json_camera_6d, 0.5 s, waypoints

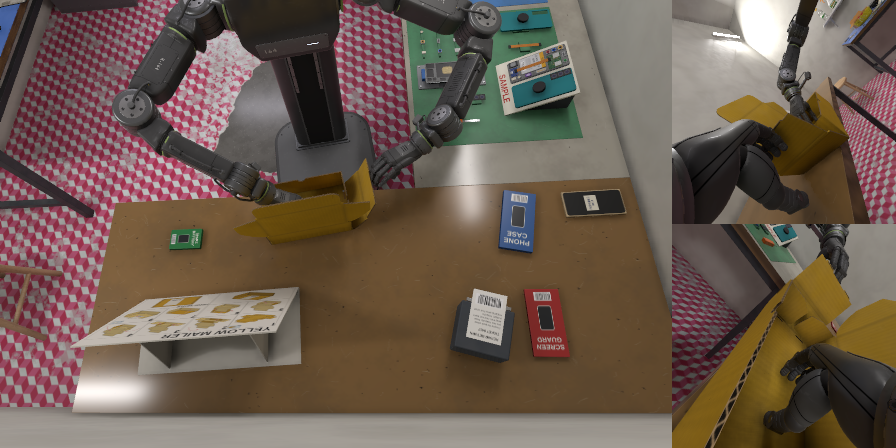R -115 -26 1188, 11 53 84, 99 1 -13, 49, tips 11 11 104, 17 71 105, 3 73 105, -11 74 102, -23 76 91. L 125 -124 1116, -29 67 69, 86 -13 49, 55, tips 13 -6 105, 18 -73 105, 3 -73 105, -10 -74 102, -23 -74 92. Base. Camera 1089, -11 -37 -92
{"right": {"position": [-0.115, -0.026, 1.188], "rotation": [0.076, -0.847, 0.526, 0.991, 0.006, -0.133], "gripper": 0.049, "thumb": [0.011, 0.011, 0.104], "index": [0.017, 0.071, 0.105], "middle": [0.003, 0.073, 0.105], "ring": [-0.011, 0.074, 0.102], "little": [-0.023, 0.076, 0.091]}, "left": {"position": [0.125, -0.124, 1.116], "rotation": [-0.420, -0.733, 0.535, 0.859, -0.132, 0.494], "gripper": 0.055, "thumb": [0.013, -0.006, 0.105], "index": [0.018, -0.073, 0.105], "middle": [0.003, -0.073, 0.105], "ring": [-0.010, -0.074, 0.102], "little": [-0.023, -0.074, 0.092]}, "base": [0.000, 0.000, 0.000]}

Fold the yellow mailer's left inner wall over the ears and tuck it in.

{"right": {"position": [-0.117, -0.023, 1.196], "rotation": [0.074, -0.849, 0.523, 0.991, 0.006, -0.131], "gripper": 0.055, "thumb": [0.013, 0.007, 0.104], "index": [0.018, 0.073, 0.105], "middle": [0.003, 0.073, 0.105], "ring": [-0.011, 0.074, 0.102], "little": [-0.023, 0.076, 0.092]}, "left": {"position": [0.031, -0.105, 1.102], "rotation": [-0.338, -0.726, 0.599, 0.865, 0.012, 0.502], "gripper": 0.058, "thumb": [0.013, -0.005, 0.105], "index": [0.018, -0.075, 0.105], "middle": [0.003, -0.075, 0.105], "ring": [-0.010, -0.075, 0.102], "little": [-0.023, -0.076, 0.091]}, "base": [0.000, 0.000, 0.000]}
